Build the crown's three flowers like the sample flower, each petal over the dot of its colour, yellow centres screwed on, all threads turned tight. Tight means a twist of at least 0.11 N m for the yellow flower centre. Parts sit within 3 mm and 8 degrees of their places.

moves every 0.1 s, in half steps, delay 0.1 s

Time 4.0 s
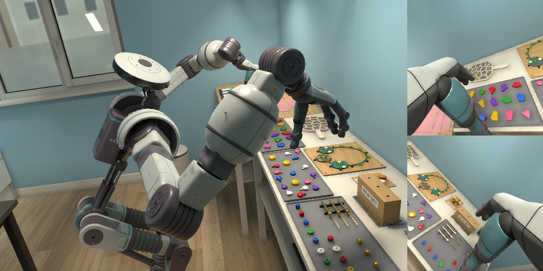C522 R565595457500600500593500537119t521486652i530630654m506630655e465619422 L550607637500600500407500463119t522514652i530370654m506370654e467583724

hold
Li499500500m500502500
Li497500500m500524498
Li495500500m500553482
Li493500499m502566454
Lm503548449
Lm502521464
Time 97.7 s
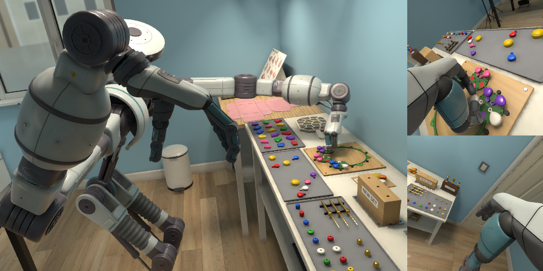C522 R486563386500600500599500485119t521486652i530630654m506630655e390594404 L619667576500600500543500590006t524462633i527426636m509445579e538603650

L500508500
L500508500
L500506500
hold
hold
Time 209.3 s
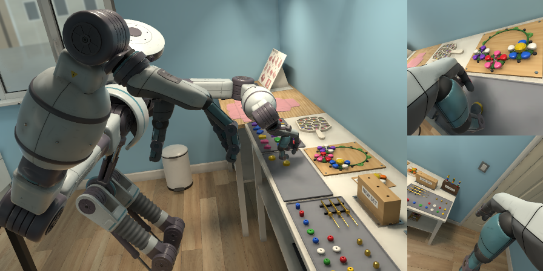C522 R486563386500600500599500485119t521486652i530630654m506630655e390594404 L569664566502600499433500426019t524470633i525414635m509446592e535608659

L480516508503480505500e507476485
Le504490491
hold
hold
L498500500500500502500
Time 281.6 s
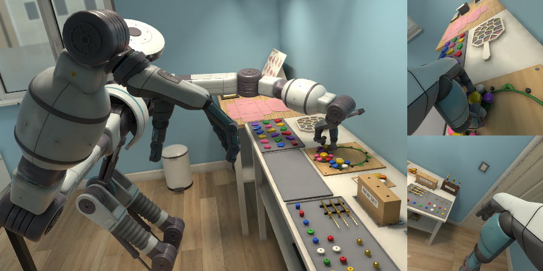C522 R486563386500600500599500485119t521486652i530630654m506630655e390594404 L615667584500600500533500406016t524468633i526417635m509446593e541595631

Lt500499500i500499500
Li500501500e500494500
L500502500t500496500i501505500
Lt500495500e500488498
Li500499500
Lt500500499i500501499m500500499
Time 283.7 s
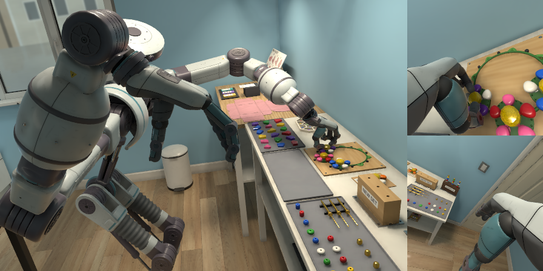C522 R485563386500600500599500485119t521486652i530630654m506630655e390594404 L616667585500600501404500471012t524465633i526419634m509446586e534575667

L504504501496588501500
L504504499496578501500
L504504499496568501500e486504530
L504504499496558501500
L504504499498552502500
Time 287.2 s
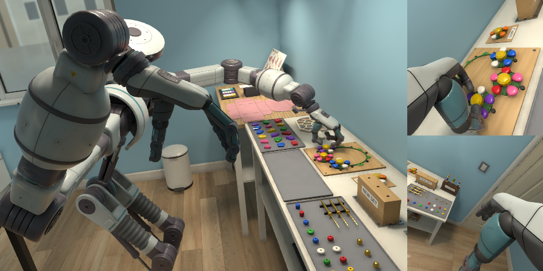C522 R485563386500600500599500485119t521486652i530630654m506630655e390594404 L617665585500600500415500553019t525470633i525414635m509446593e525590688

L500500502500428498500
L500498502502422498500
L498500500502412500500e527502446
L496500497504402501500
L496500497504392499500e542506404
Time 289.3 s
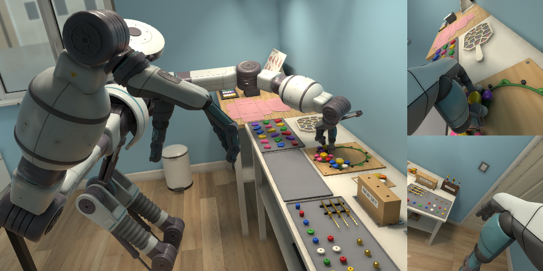C522 R486563386500600500599500485119t521486652i530630654m506630655e389594404 L615668584500600500517500401016t524467633i526416635m508446593e541587633

Lt500495500i501505500
L498500500
Lt500501500i500501500
Lt500499498i500503498m500500498
Lt500498498m500500496
Lt500497499i500504499
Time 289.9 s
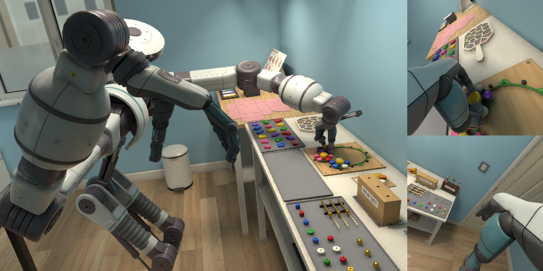C522 R486563386500600500599500485119t521486652i530630654m506630655e390594404 L615667584500600500517500401013t524466633i526418636m509446593e541587634

L500500498500504500500m500500496
L500500498500512500500m500500496
L500500500500528500500e500482518
L502502502500550500500i501504498
L502502502500584500500e492462570
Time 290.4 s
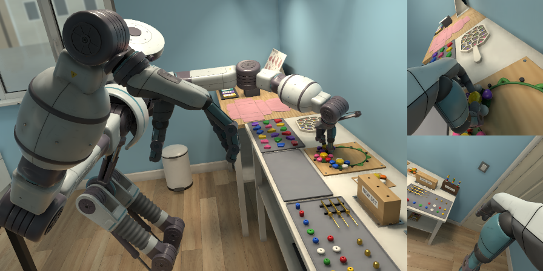C522 R486563386500600500599500485119t521486652i530630654m506630655e390594404 L615667584500600500507500400012t524465633i526418636m509446586e541585636

L503502505498608500500
L503502505498620500500t501497500e478458612
L504504503498620500500
L504504503498620502500e465474615
L504504501498618502500
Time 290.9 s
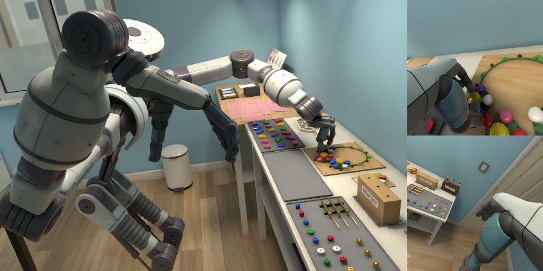C522 R485563386500600500599500485119t521486652i530630654m506630655e390594404 L616667585500600501424500435012t524465633i526419635m509446586e537576659

L504504501498608500500e462498596
L504504501496598501500e469500573
L504504501496582501500e476490550
L504504501496566501500e484490531
L504504499498556502500
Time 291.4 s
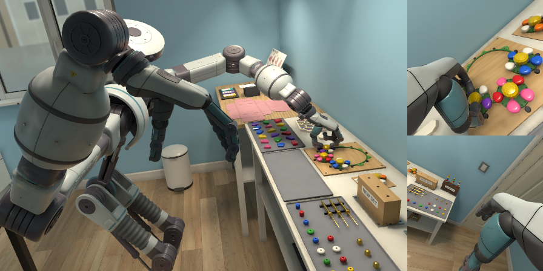C522 R485563386500600500599500485119t521486652i530630654m506630655e390594404 L616667585500600501403499523012t525465633i526419635m509446586e528572679

L504504499498552502500
L504504499498550502500e496516511
L504504499498550502500
L504504499498550500500
L505504497498550502500e498578512
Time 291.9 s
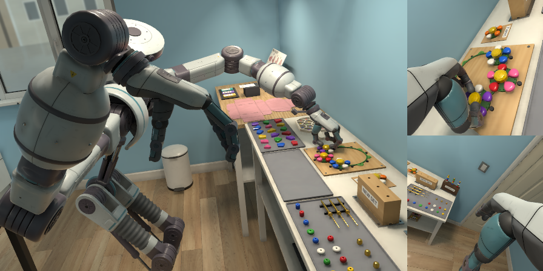C522 R485563386500600500599500485119t521486652i530630654m506630655e389594404 L617667585500600501425499566012t525465633i526420635m509446586e527575683

L505506497498550502500e499596506
L504506499498552502500t500495498i500502500m500500499e504600493
L505506497500562502500e508606471
L503506495500570502500t499494498i500503499m500500498e512606451
L503504495499576504500m500500498e519596424
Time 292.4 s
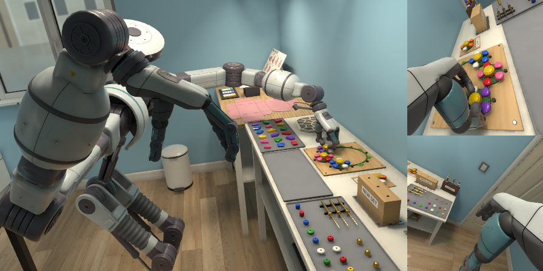C522 R485563386500600500599500485119t521486652i530630654m506630655e390594404 L617667584501600500466500594012t525466634i526420635m509446585e527597683

L503506495501588504500m500499497e530574392
L499506494501598504500t500493497i501504498
L497506493501590504500t500492497m500499498
L497506493501574504500t500493498i501505499m500500498
L497504493502550502500t499497499i500502499m500500499
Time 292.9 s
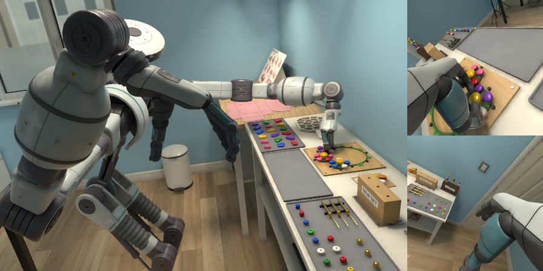C522 R486563386500600500599500485119t521486652i530630654m506630655e390594404 L617667584501600499542500591013t525466633i526420634m509444582e535611658

L499502496502526502500t499500500i499500500m500500501
L499500496502502502500t499501500
L500496498502482502500i500498500
L500494500502452502500t500502500e484506568
L501492504502420500500t500502500i500497500
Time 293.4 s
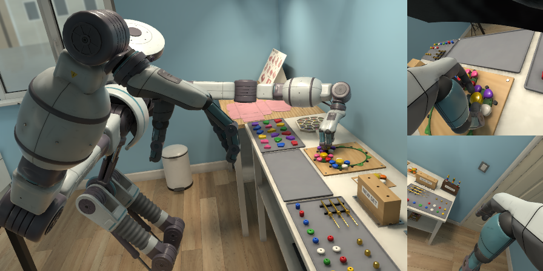C522 R486563386500600500599500485119t521486652i530630654m506630655e390594404 L617667583500600499558500582014t525467633i526420635m509444582e537609649

L499492506500406500500t500504500i499496500m500501501
L499494506498408500500t499502500m500501505e458496616
L499498504496412499500m500500507
L500498502496418497500i500499501m500500507e467478583
L496502501498426500500m500500505
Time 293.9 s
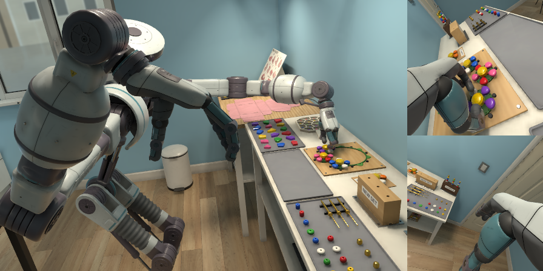C522 R485563386500600500599500485119t521486652i530630654m506630655e389594404 L618665584500600501485499599019t524470633i525415635m509445587e528609676

L498500502498432500500i500499500m500500504
L497500504498434498500m500500502e484472538
L499500504498434498500e490464529
L498500502498434498500
L498502502500436498500
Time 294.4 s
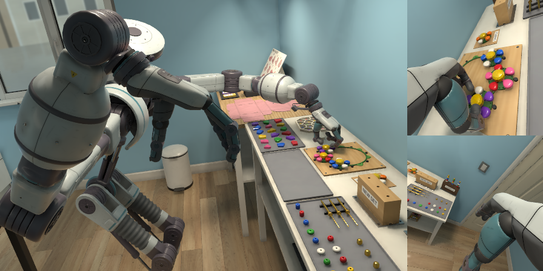C522 R486563386500600500599500485119t521486652i530630654m506630655e390594404 L617665585499600500430500571020t524470633i525414635m509445592e523602688

L498500502502434498500e505492493
L498500502502426500500
L498500500502420500500
L498500500502412498500e526506450
L498500500502400498500
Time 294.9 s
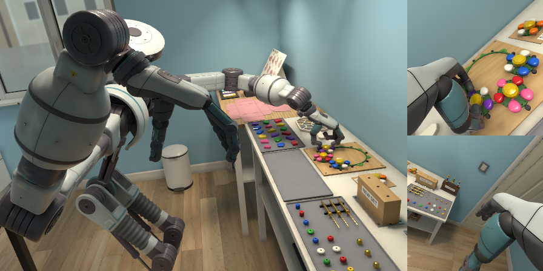C522 R486563386500600500599500485119t521486652i530630654m506630655e390594404 L616665585499600499401499515020t524470633i525414635m509445592e525601685

L498500500504390499500e541508406
L496502497504384501500
L496500497504382501500e538520379
L495504495505382503500e536506373
L495502495505382503500e537462369
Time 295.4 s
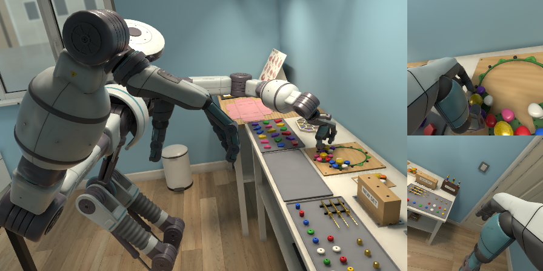C522 R486563386500600500599500485119t521486652i530630654m506630655e390594404 L616666585500600497433498426020t524470633i525414635m509445592e534605663

L495502495505382503500e532430370
L498496498506392501500e524426380
L498500498504412503500e514448401
L500502498502438502500t500497500i500503500e506468428
L500504500502470502500i500502500
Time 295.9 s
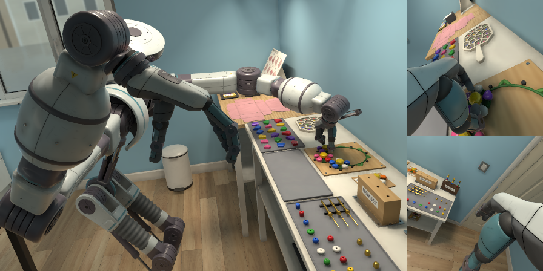C522 R486563386500600500599500485119t521486652i530630654m506630655e390594404 L615667584501600499523499403020t524470633i525414635m509445592e541592634

L498506500t500499500i500501500e502490482
Li500501500
Lt500498499i500503499m500500499
Lt500501500i500500501m500500501
Lt500499500
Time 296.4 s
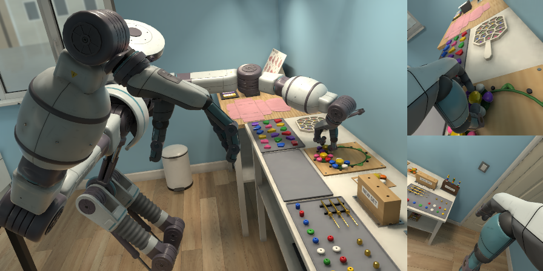C522 R486563386500600500599500485119t521486652i530630654m506630655e390594404 L615667584500600500536500407015t524467633i526417635m509445592e541590629

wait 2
L500502502t500498500i500504500
Lt500496500i501506500e500490498
L500502502500504500500t500496500i500501499
L500500500500510500500t500501500i500501499e499480504
L498502500500522500500t500499499i500504498m500500498e502480513
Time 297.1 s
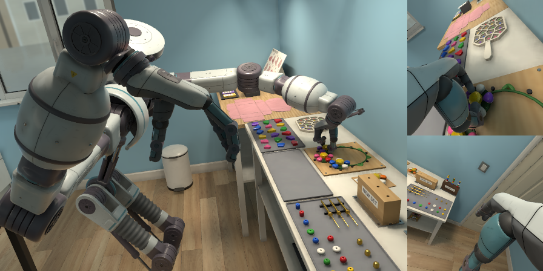C522 R486563386500600500599500485119t521486652i530630654m506630655e390594404 L615667584500600500535500406012t524465633i526419636m509445593e541588629

L500502502500540500500m500500496
L501502504500570500500t500498499i501504499
L504502503498596500500m500500496e493454578
L502502502498610502500
L502502502500612502500
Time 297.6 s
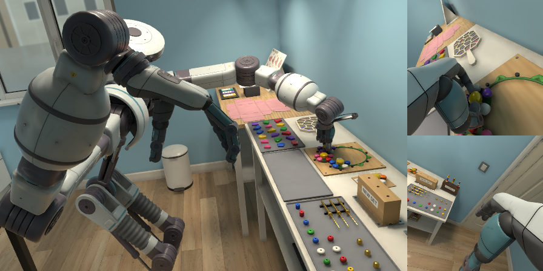C522 R485563386500600500599500485119t521486652i530630654m506630655e390594404 L615668585500600500486500401012t524465633i526419635m509445589e540580640

L504502503498612500500t501498500i500504499
L504502501496610499500
L504502501496610499500e467484606
L504502501498610502500
L504502499498602502500e467500583
